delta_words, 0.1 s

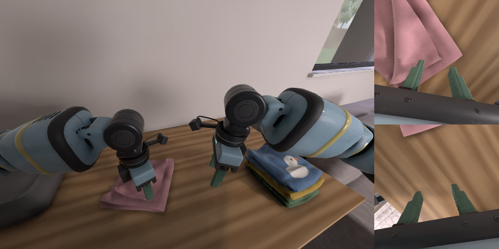R 78 296 239, -16 99 1, 12 1 99, 55. L -122 349 229, 3 100 2, 57 0 -82, 46. Base. Head 0 30. Camera 1181, 0 50 87, 100 0 0

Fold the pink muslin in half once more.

R right 0 L down 12 away 3 tipaway 0 B500500500
